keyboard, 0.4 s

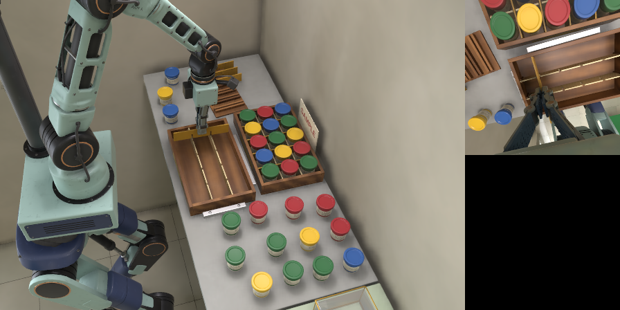R -90 1042 1020, -7 100 -2, 29 0 -96, 2. Base. Camera 1130, 0 75 66, 100 0 0

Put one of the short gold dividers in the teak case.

> f9 x2
